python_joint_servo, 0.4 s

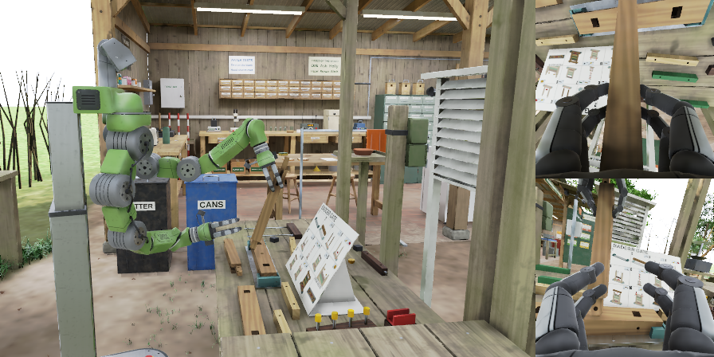R joints -49 -36 45 68 44 91 -22, 471 -105 888, 89 -38 25, -44 -87 22, 56, tips 18 -36 146, 18 36 146, -18 36 147, -18 -36 146. L joints -25 40 35 55 137 135 46, 646 -97 1028, 30 -28 -91, 39 91 -15, 32, tips 18 23 145, 18 -25 146, -18 -26 146, -18 23 145. Torso joints 643. Base. Camera -41 -1638 1364, 38 91 -18, 92 -39 1
right.servo_j([-0.852, -0.626, 0.780, 1.181, 0.771, 1.596, -0.390])
right.gripper.move(0.056)
right.move_thumb(0.018, -0.036, 0.146)
right.move_index(0.018, 0.036, 0.146)
right.move_middle(-0.018, 0.036, 0.147)
right.move_ring(-0.018, -0.036, 0.146)
left.servo_j([-0.430, 0.695, 0.612, 0.959, 2.394, 2.361, 0.810])
left.gripper.move(0.032)
left.move_thumb(0.018, 0.023, 0.145)
left.move_index(0.018, -0.025, 0.146)
left.move_middle(-0.018, -0.026, 0.146)
left.move_ring(-0.018, 0.023, 0.145)
torso.move(0.643)
base.move(0.000, 0.000, 0.000)

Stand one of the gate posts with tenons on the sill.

right.servo_j([-0.855, -0.626, 0.781, 1.181, 0.769, 1.599, -0.393])
right.move_index(0.018, 0.037, 0.146)
right.move_middle(-0.018, 0.037, 0.146)
left.servo_j([-0.413, 0.546, 0.725, 1.089, 2.323, 2.407, 0.771])
left.gripper.move(0.017)
left.move_thumb(0.018, -0.023, 0.116)
left.move_index(0.018, 0.035, 0.095)
left.move_middle(-0.018, 0.035, 0.096)
left.move_ring(-0.018, -0.035, 0.098)
